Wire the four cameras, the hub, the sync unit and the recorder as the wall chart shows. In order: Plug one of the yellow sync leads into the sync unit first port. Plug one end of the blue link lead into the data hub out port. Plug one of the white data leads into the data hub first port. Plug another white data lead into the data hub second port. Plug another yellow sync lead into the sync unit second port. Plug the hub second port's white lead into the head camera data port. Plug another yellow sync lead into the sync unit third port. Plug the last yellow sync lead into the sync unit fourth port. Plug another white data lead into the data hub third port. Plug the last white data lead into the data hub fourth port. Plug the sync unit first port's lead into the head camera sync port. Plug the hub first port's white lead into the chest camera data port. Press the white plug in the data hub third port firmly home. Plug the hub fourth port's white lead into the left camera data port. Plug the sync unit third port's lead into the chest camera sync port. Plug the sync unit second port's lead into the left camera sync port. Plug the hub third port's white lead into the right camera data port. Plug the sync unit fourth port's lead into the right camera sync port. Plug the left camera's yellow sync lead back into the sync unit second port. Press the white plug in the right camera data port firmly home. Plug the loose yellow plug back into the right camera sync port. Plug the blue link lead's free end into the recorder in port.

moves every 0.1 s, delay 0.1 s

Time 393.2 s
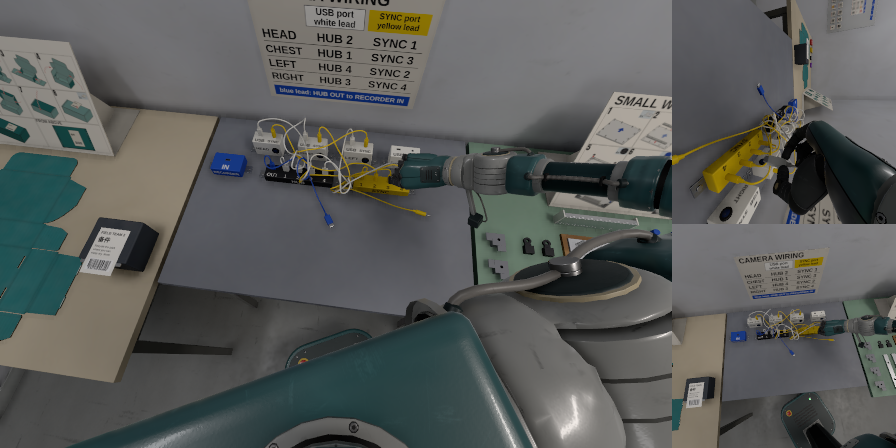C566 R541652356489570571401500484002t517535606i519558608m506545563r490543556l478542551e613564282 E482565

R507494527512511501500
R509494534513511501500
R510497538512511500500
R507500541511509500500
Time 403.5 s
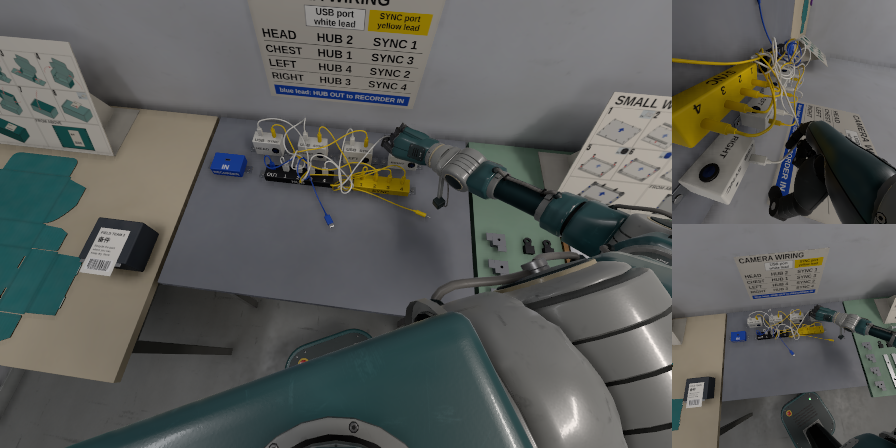C566 R544657382506551586401494510036t515511613i515581615m506543575r490540566l479539560e604593277 E482565

R497489482499499500500t502511495i501491495
R496488481497497499500t501509498i501492498
R497490483494494499500t501509500
R498493486492492499500i501495500
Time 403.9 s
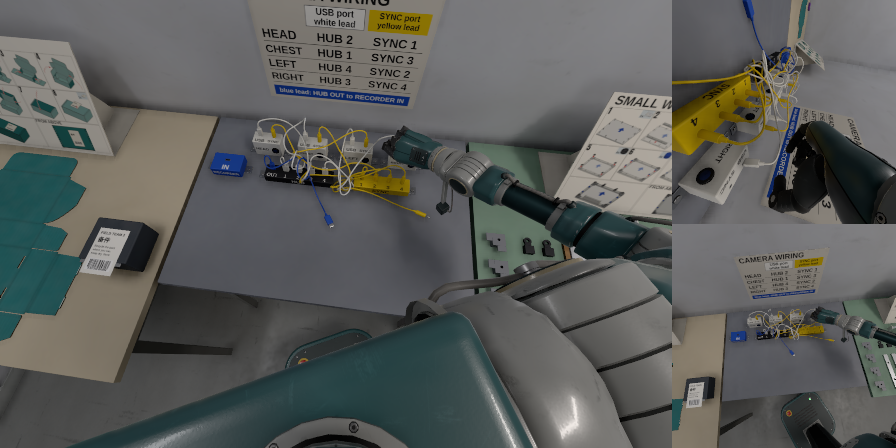C566 R543653376505552585400495509019t517523606i517570608m506543575r490540566l479539560e606591274 E482565

R498495491492492499500t500505500i500495500
R501497493492494499500t500499500
R501497494493495499500t500499500
R502498492493495499500t500501500i500499500
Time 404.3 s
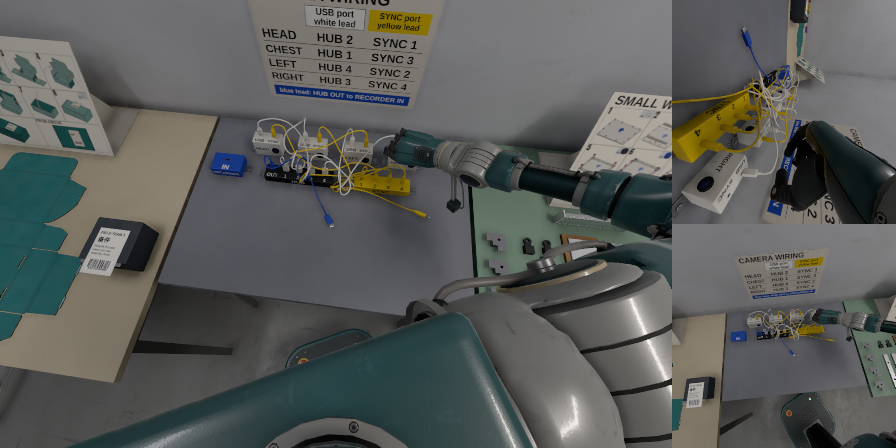C566 R542651372497562578400497498010t517529607i518564608m506543575r490540566l479539560e610571285 E482565

R500498492493494498500t500501499i500497499m500500499
R501499492492493498500t500499500i500499500
R501499493492493498500t500501500
R501500493491493498500
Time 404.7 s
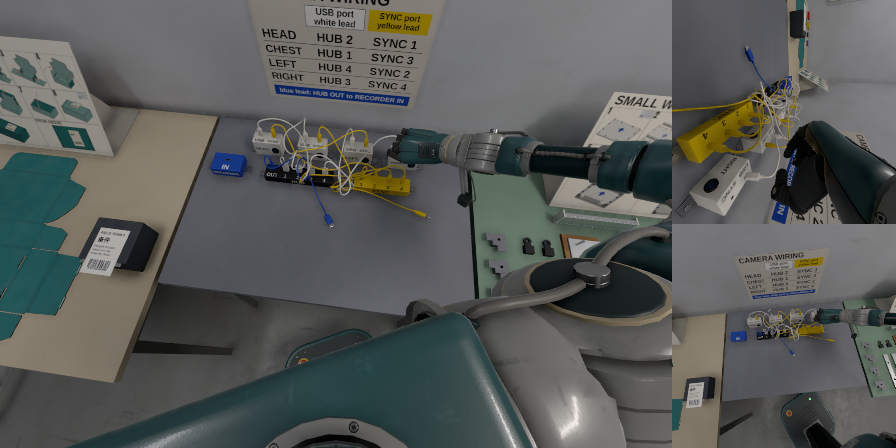C566 R543651370493569572400498491009t517529606i518563607m506543574r490540566l479539560e609564290 E482565

R500501491489491496500m500500501
R501502490487490495500
R502504491486489494500
R502506490486489493500
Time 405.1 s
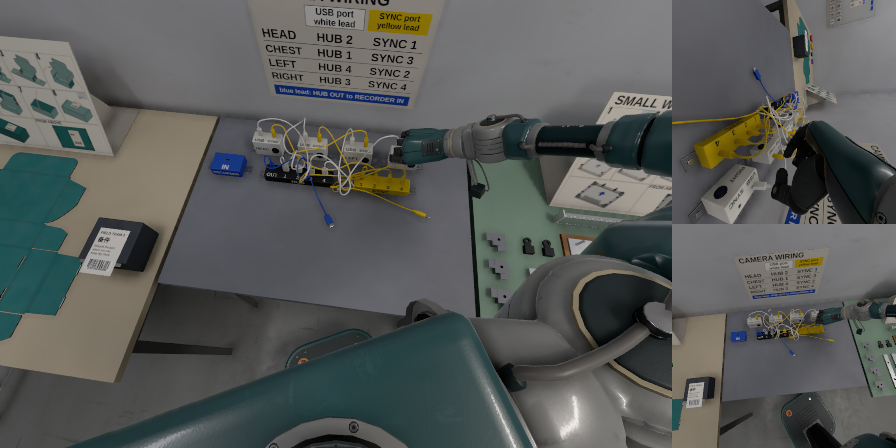C566 R543652367488579561402501479008t517531606i518563608m506543574r490540566l479539560e607557295 E482565

R502508490486489493500e488497517
R502509490486489492500e488502515
R502510490487489492500e487506516
R501509490488490492500e487505515
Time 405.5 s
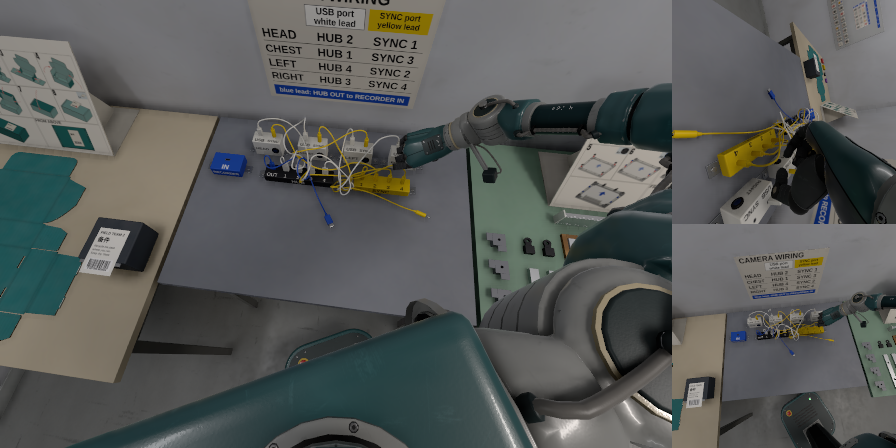C566 R545656362488591540408505462008t517531606i518563608m506543574r490540566l479539560e601556303 E482565

R501510490488490491500e486506515
R501509490489490490500e484507517
R501510490489490490500e482507518
R501510490489490490500e482507516
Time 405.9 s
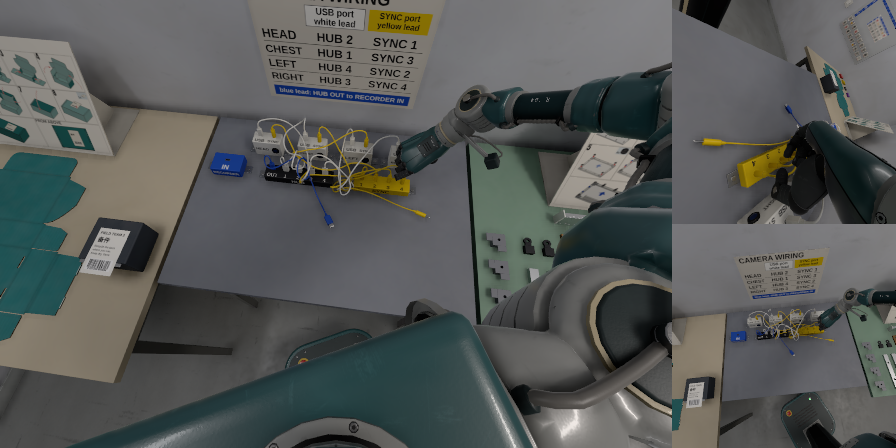C566 R546660357495597523415508448008t517531606i518563608m506543574r490540566l479539560e596557310 E482565

R501510490490490489500
R501509490490490489500
R501508490491490489500e480508515
R501508489491491488500e481510513
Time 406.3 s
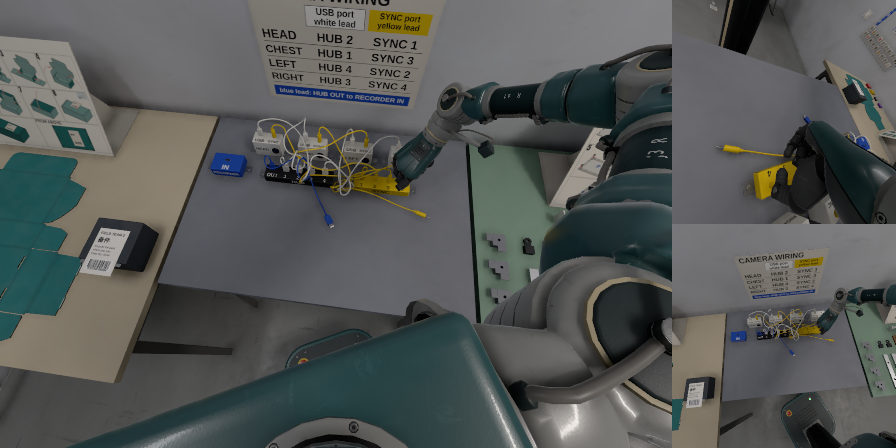C566 R547665353508599508425511435008t517531606i518563608m506543574r490540566l479539560e588560316 E482565

R501508489492491488500
R501507490493491488500
R502506490493491487500e480510511
R501505490493491487500
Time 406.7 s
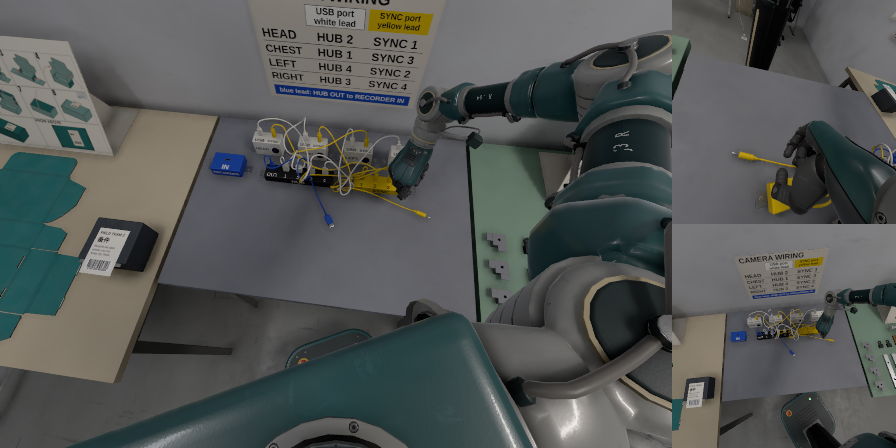C566 R549668349524597499437515424008t517531606i518563608m506543574r490540566l479539560e580563321 E482565

R501506490494491487500
R501506491495492488500e481510508
R502509491496493489500e485515504
R502512492497494491500
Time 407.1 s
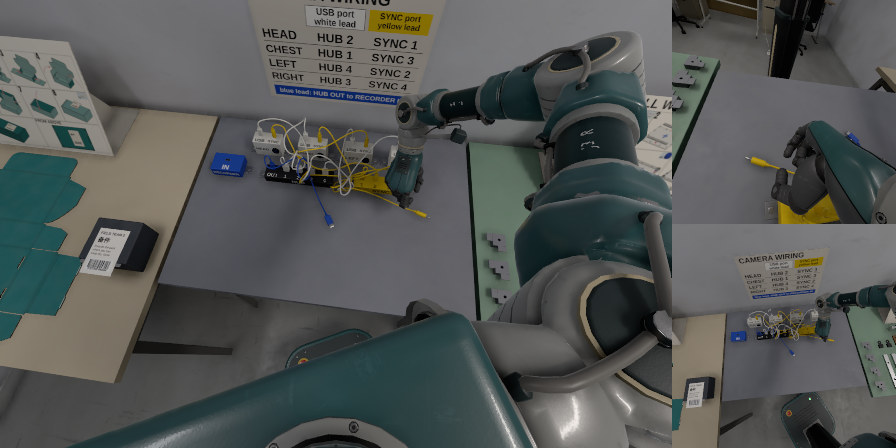C566 R551670345541591495449518416008t517531606i518563608m506543574r490540566l479539560e573567324 E482565

R502514493498496494500
R501512495499498496500
R501510497
R500507498
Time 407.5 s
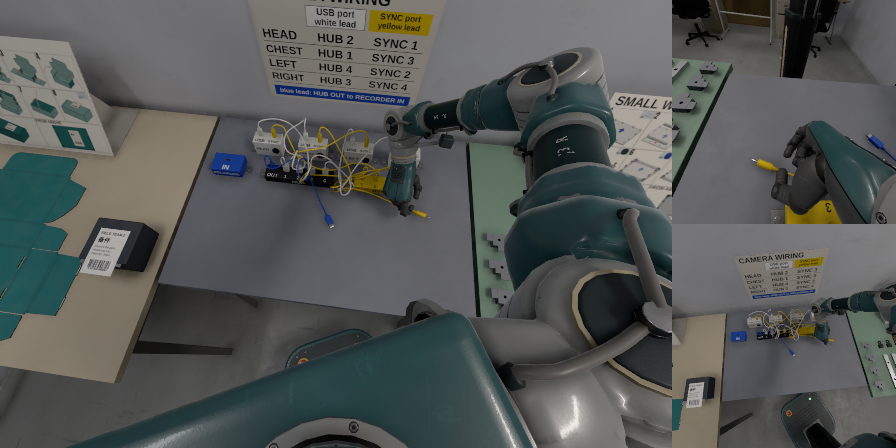C566 R552676343548587495455519413008t517531606i518563608m506543574r490540566l479539560e569571325 E482565

hold
hold
hold
hold
hold
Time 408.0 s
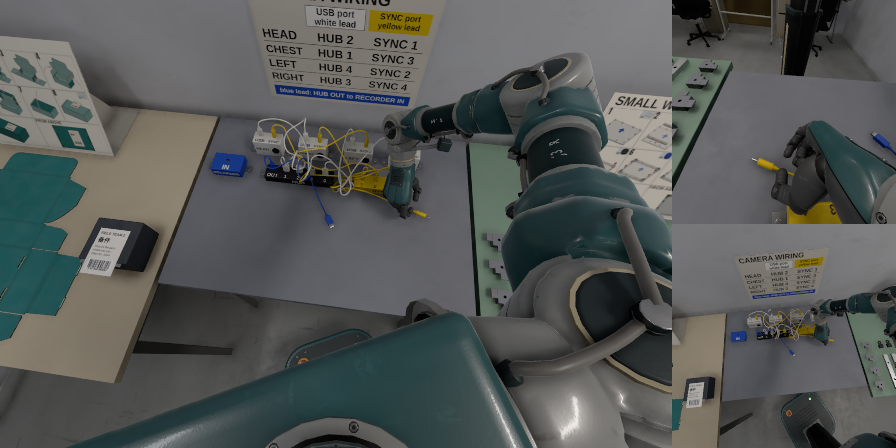C566 R552677343548587495455520413008t517531606i518563608m506543574r490540566l479539560e568572325 E482565

R503502498
R507505498
R511510497499501499500
R511513496
R508513496
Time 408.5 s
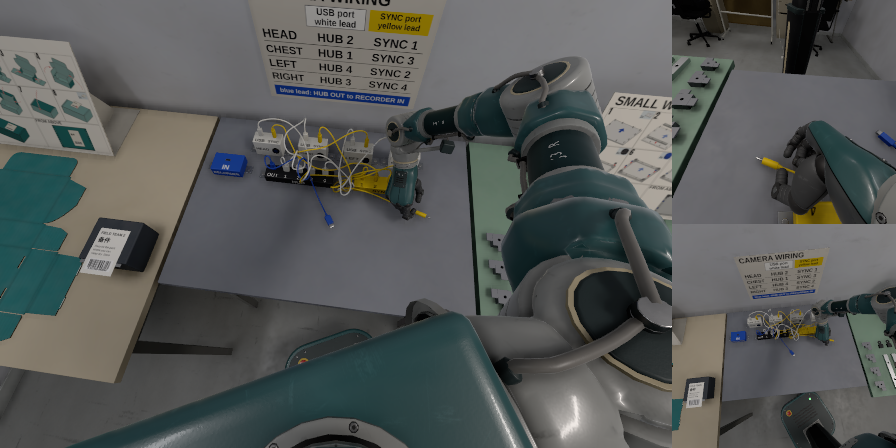C566 R555680343549587494455519413008t517531606i518563608m506543574r490540566l479539560e568575324 E482565

R504511497
R500509498
R499508498
R499505499
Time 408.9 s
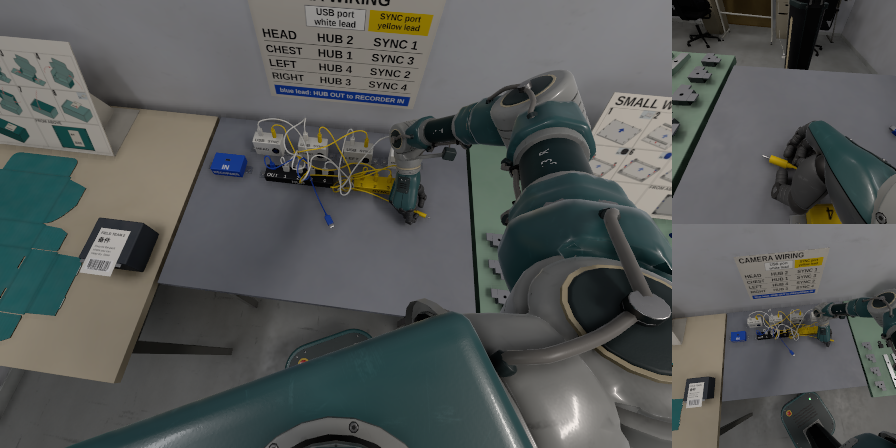C566 R557685342549587493455519413008t517531606i518563608m506543574r490540566l479539560e567577324 E482565

R500503499
hold
hold
hold
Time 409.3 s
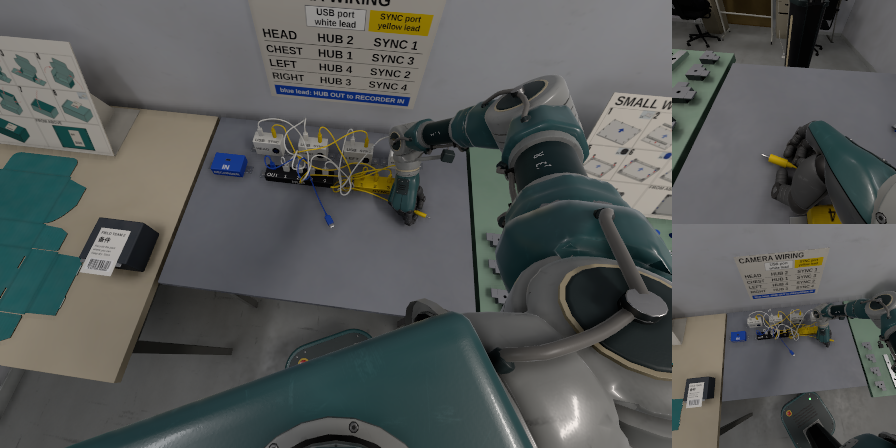C566 R557686342549587493455519413007t517531606i518563607m506543574r490540566l479539560e566579324 E482565

Rt500502500i500498501
Rt500505500i500496501
hold
Ri500495500
Rt500502500i500495500
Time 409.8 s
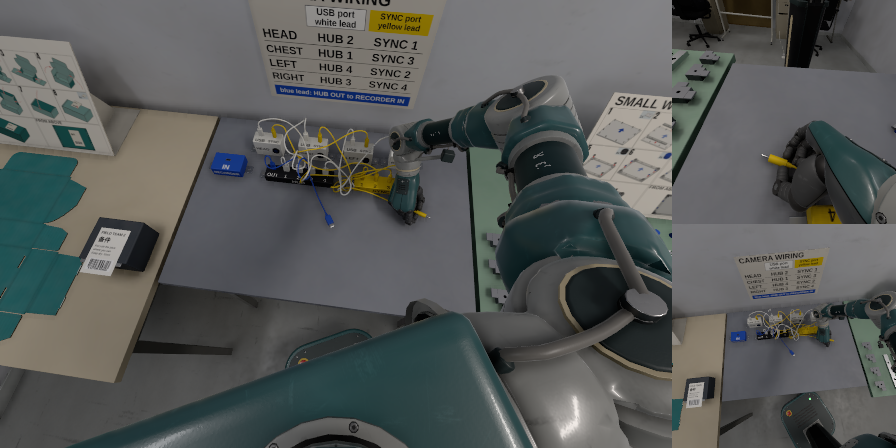C566 R557686342549587493455519413001t517535607i518559608m506543574r490540566l479539560e566579324 E482565

Ri500495500
R500501499t500498499i500499499
Rt501502497i501497497m500500498r500500498l500500498
Rt501506496i501495496m500500497r500500497
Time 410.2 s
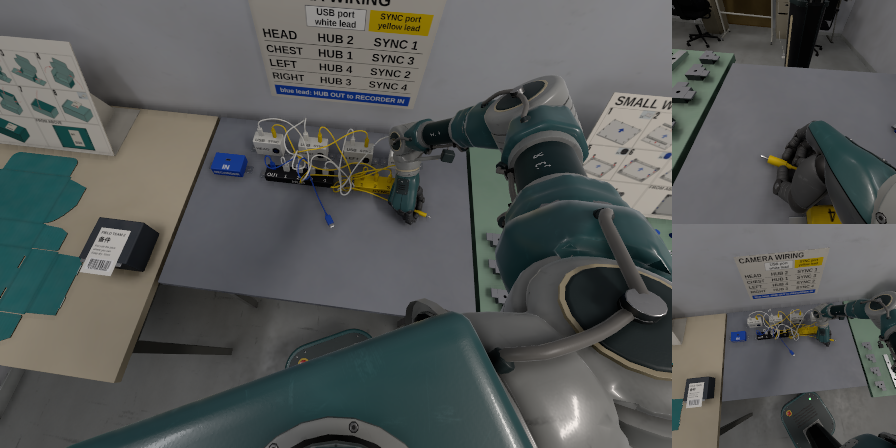C566 R557686342549587493455519413001t517534606i518557608m506543574r490540566l479539560e566579324 E482565

Ri501494497m500500497l501500497
Rt501507497i501493497m500500497r500500497
Rm500500497r500500497l501501498
Rm500500497l501500498
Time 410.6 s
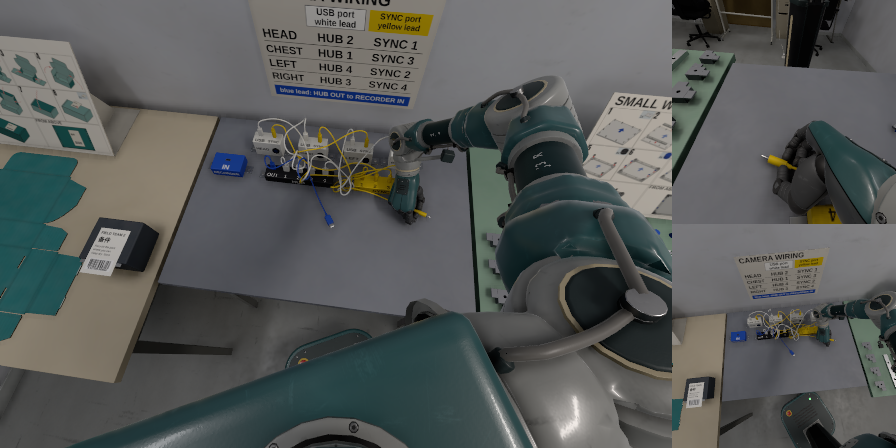C566 R557686342549587493455519413000t518535606i519557607m506543571r490540562l479539556e566579324 E482565

Rt500508497m500500497r500500497l500500498
hold
Rt501509496i502491496m500500497r500501497l500500498
R500499499t502514492i503486492m500500497l500501498
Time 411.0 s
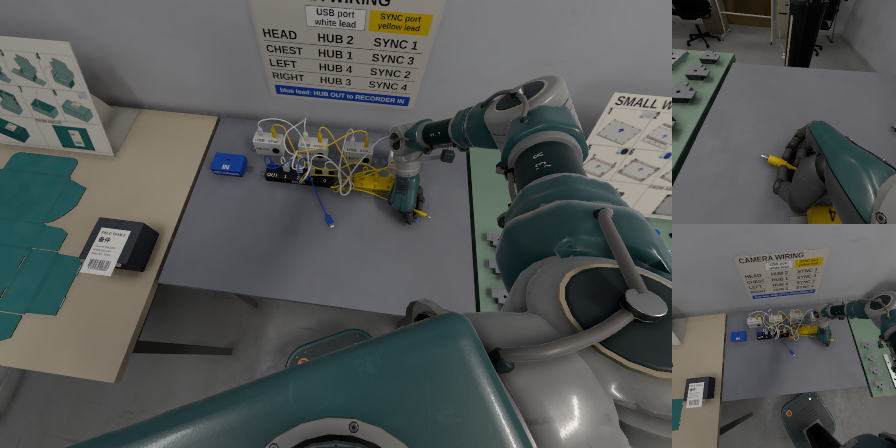C566 R557686342549587493455519413000t518535606i519557608m507543567r491540559l479540554e566579324 E482565

R500496499t502516490i503485490
R499491499t502517490i503484490m500501498r499501499l500501499
R498486499t501513493i502487493m500501498r499501499l500501499
R497480499501501501500t500508496i501491496l500501498
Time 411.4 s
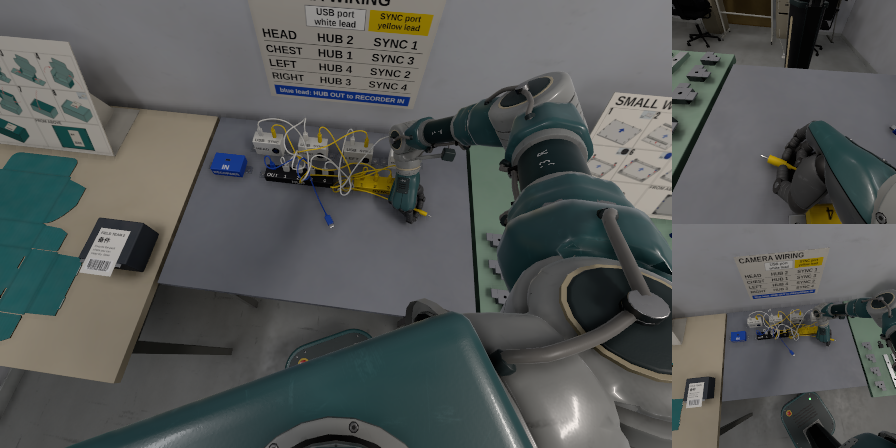C566 R557683342549587494455519413000t518535606i520557608m507544564r490541557l478541552e568576324 E482565

R496476499501502503500i500492496m500501499r500501499
R496473499502504506500i499492495
R495473498503505508500t501508496r500502499
R495476497505506511500
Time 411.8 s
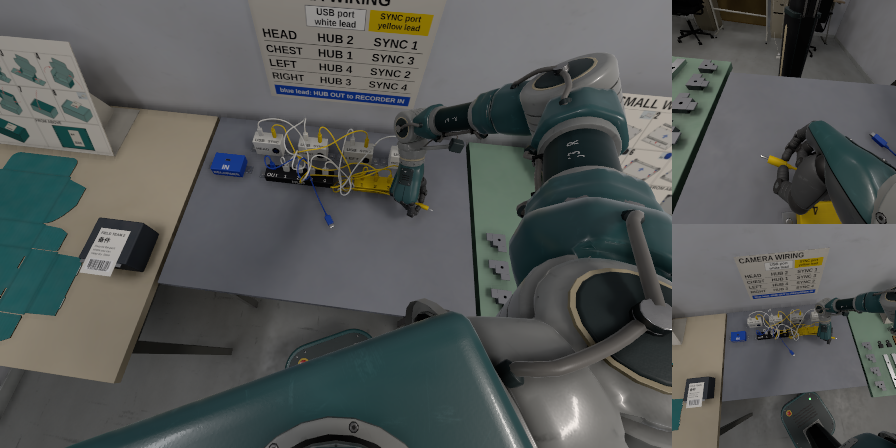C566 R555673342542591494449518416001t517535606i518556609m507545563r490542556l478542550e577568322 E482565

R495480496506507512500
R495486496507508513500t501509495i502491494
R495491496507509513500t501508496i502492495
R495494497508509513500
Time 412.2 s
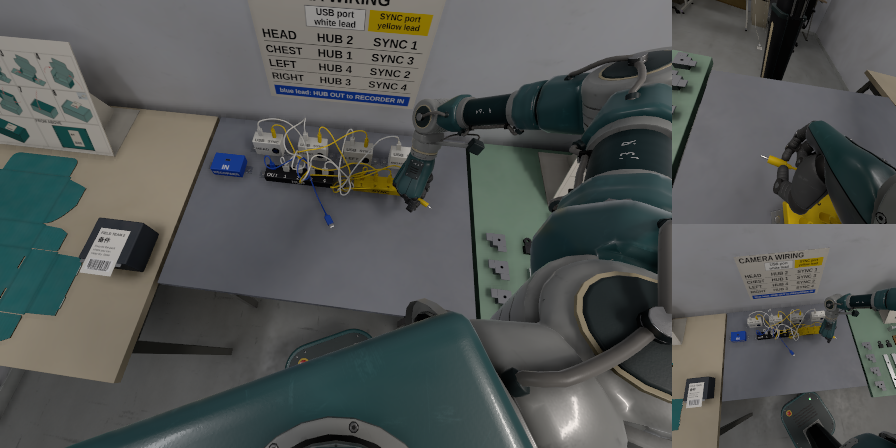C566 R552667342525597499437516424001t517535606i519556609m507545563r490543556l478542550e588563315 E482565

R495496497508508513500
R495497498509508513500
R495496499509509512500
R495491501510509512500
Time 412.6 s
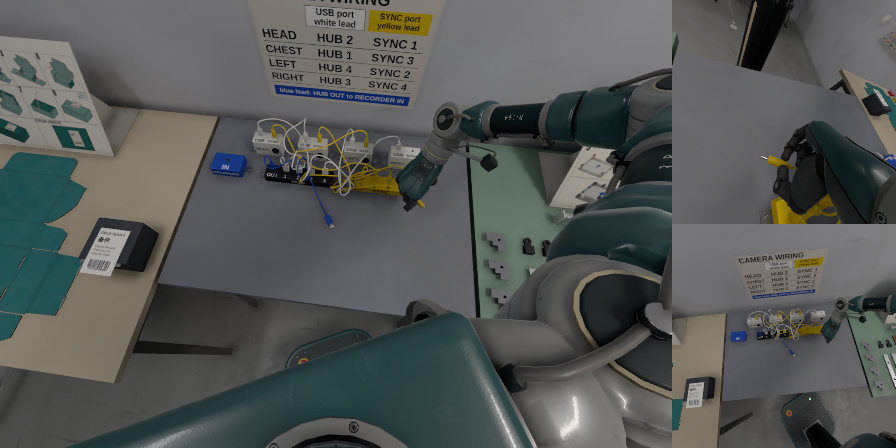C566 R550667342510599508428513432001t517535606i519556609m507545563r490543556l478542550e595562309 E482565

R495488502511509512500
R495486503511509511500
R495485504512509511500t501509496i501491494
R495485504512510510500t501508496i501492494
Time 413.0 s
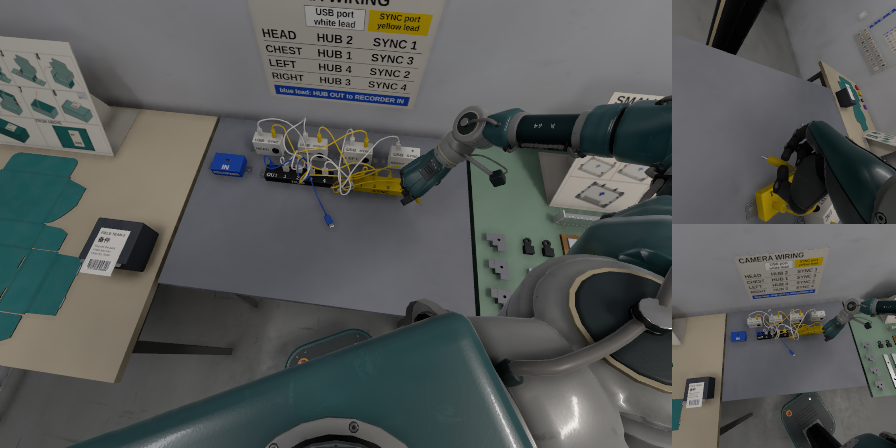C566 R547661344494597525417509446001t517535606i519556609m507545563r490543556l478542550e605560298 E482565

R496485503512510510500t501509496i501491494
R495485503513509510500t501508496i501492495
R495485503513509509500t501509496i502491495
R496486505513510508500t502508496i502492495
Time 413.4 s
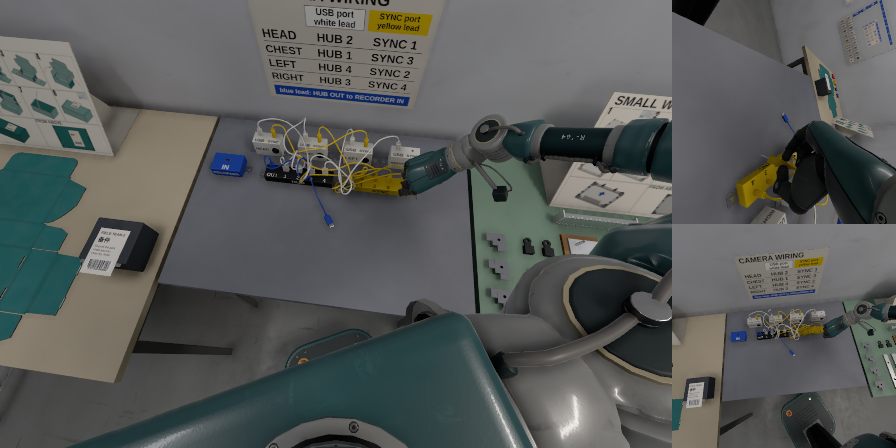C566 R545655347487589543409506459001t517535607i518556608m507545563r490543556l478542550e610557290 E482565

R497487508514510508500
R498489512515510508500t501508496
R500490514515511507500
R501492515513510506500t501510495i501490494
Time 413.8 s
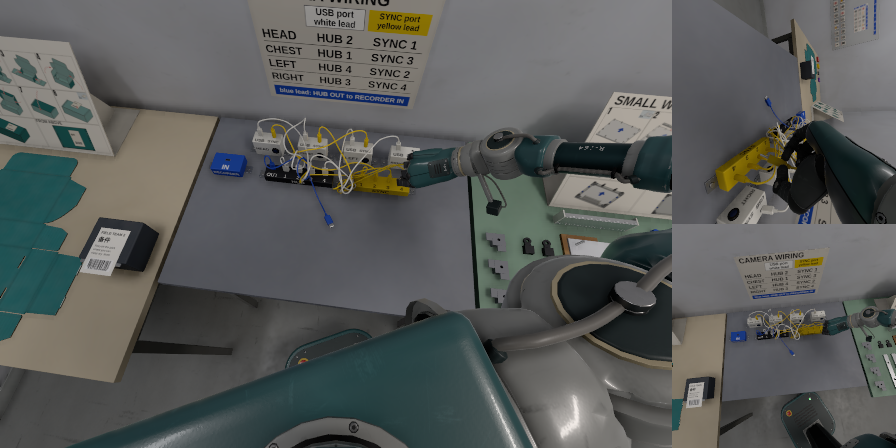C566 R544650353486577562403503474001t518535606i519556608m507545563r490543556l478542550e613556285 E482565

R502493515512508504500t501509496i501491494
R503494515511507504500t501508496i502492495
R503495515511508503500i502492495
R503495515512508503500
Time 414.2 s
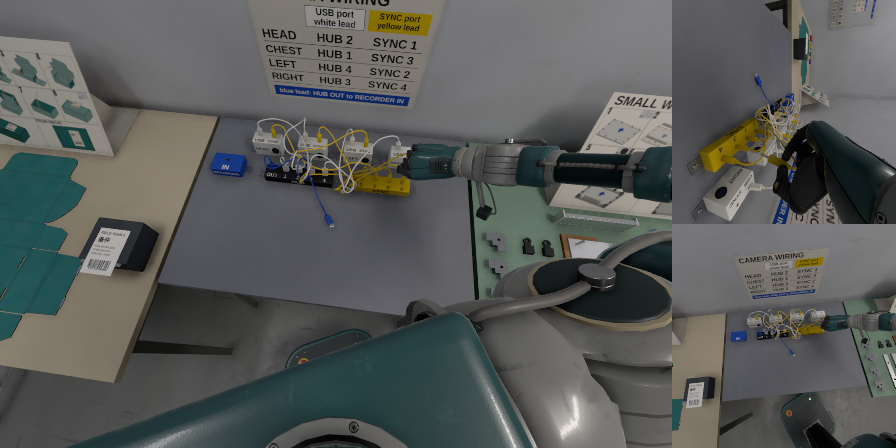C566 R546648360490566574401501486001t518535606i520556608m507545563r490543556l478542550e613558283 E482565

R503496517512508503500e500514496
R505497522512508503500e498518498
R508500527511508502500
R510503533510507501500
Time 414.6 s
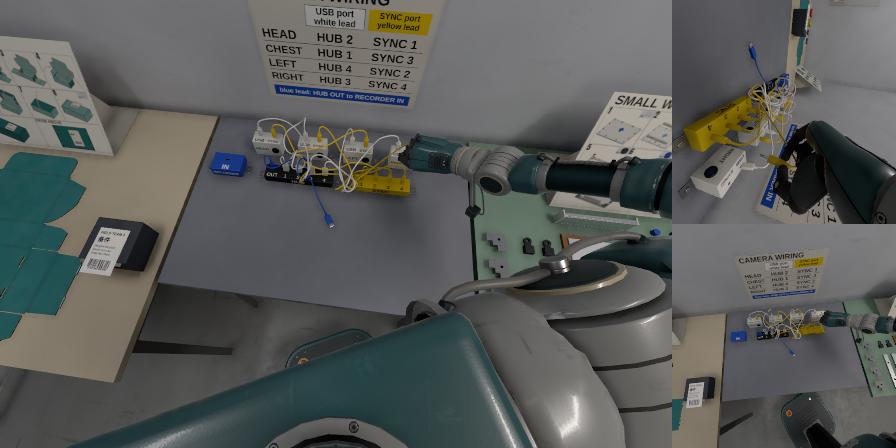C566 R549647369496554584400498496001t518535606i519556608m507545563r490543556l478542550e613565283 E482565

R510508534507505501500
R509513531
R507516526501501500500t501510495i501490493
R504517518t501509496i501491495
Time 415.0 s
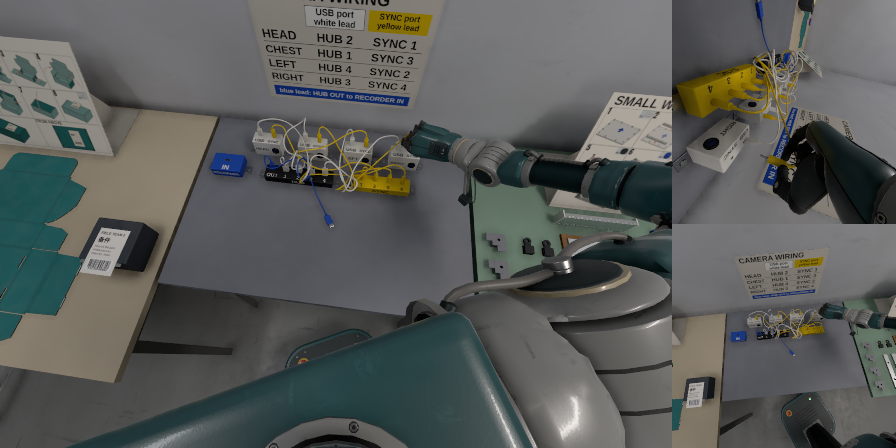C566 R552651381499548588400498501001t518535606i519556608m507545563r490543556l478542550e609572286 E482565

R502517511t501510495i502490495
R501515505t501508496i502492496
R499511502i501491495
R499507500
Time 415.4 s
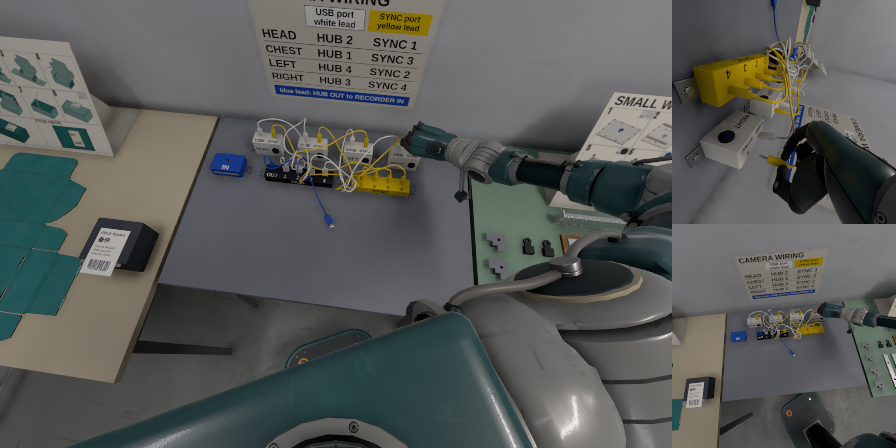C566 R554658386500548588400498501000t518535607i519556609m507545563r490543556l478542550e605578290 E482565

R499504500
hold
hold
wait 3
R500500498501501500500
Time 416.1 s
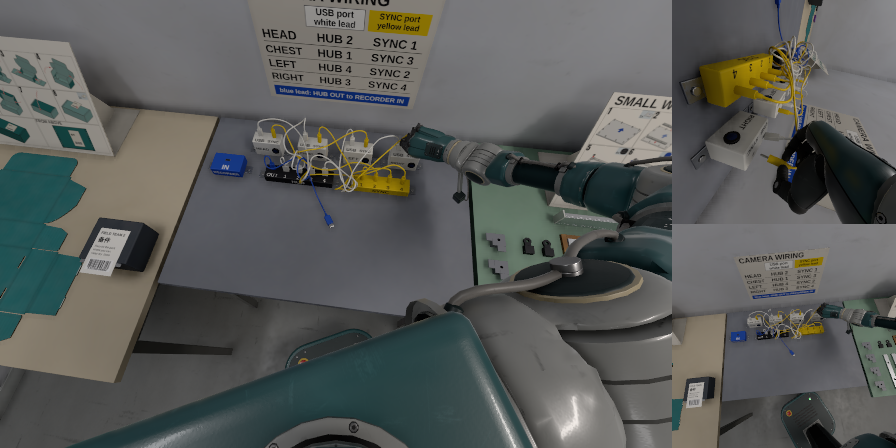C566 R553660387500548588400498501000t518535607i518556609m507545563r490543556l478542550e604579291 E482565

R501501498502501500500
R501504498503500500500
R501505498503500500500
R500506498
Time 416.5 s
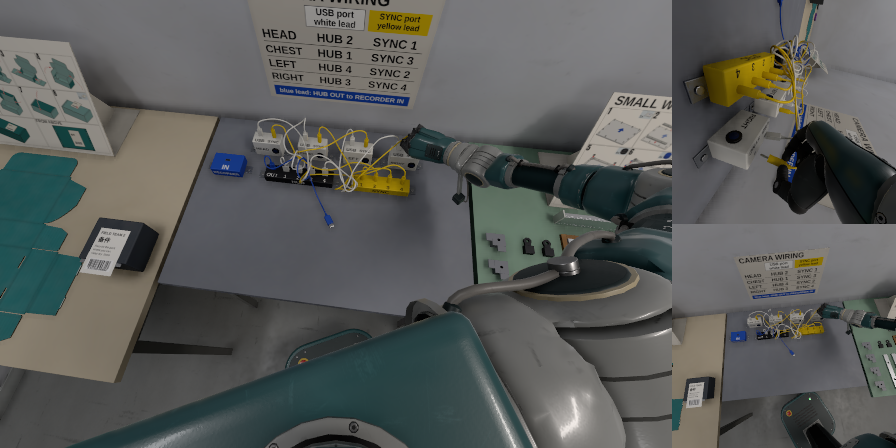C566 R554661387500546589400498501000t518535607i518556609m507545563r490543556l478542550e603582290 E482565

R499506498
R499506498
R499506497
R500506497
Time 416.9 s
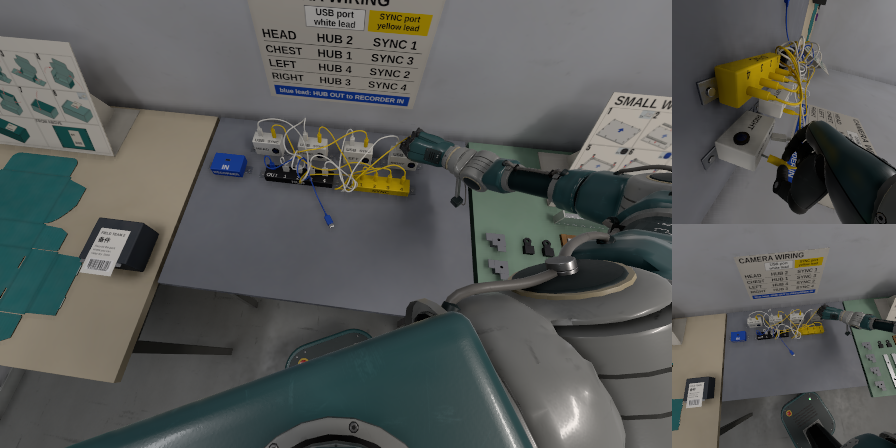C566 R554663387500545589400497501000t518535607i518556609m507545563r490543556l478542550e603583290 E482565

R500506497t501510495i502490494
R500506497t502512494i503488493
Rt502513493i503486492
R501503497t502515491i503485490
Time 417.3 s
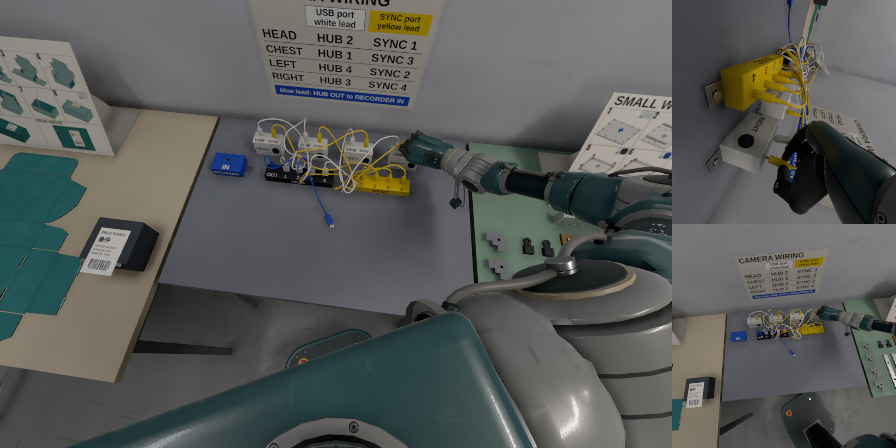C566 R554665387500545589400497501000t517535606i518556609m507545563r490543556l478542550e602584291 E482565

Rt503517490i504484489
Ri504483488
hold
hold
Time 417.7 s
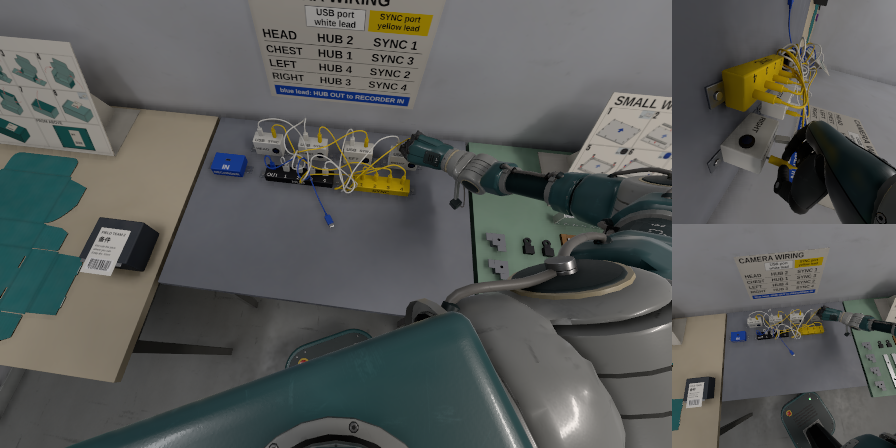C566 R554665386500545589400497501000t517536606i518557609m507545563r490543556l478542550e602584291 E482565

R500501498t502509496i502491495
R500500498t500501500i500499500
R500499498t500499500i500501500
R500498498t500498500i500502500
R500494500t500497500i500502500
